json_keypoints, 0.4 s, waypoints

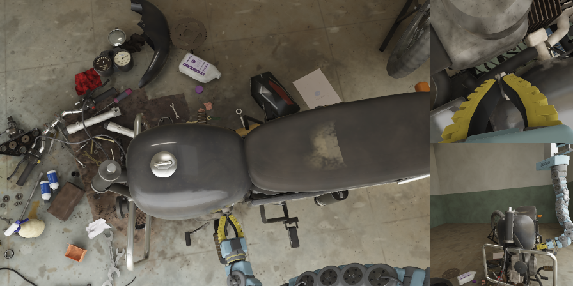R 312 -471 453, -57 -77 -27, 75 -63 21, 3. Base. Camera 378 -473 1740, -18 -16 -97, -66 75 0
{"arm": {"points": [380.5, -378.2, 485.4, 302.9, -463.8, 450.9, 320.2, -478.3, 455.8]}, "base": [0.0, 0.0, 0.000]}

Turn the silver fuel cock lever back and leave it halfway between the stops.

{"arm": {"points": [384.2, -384.2, 485.5, 302.0, -465.7, 452.4, 317.3, -478.6, 452.1]}}
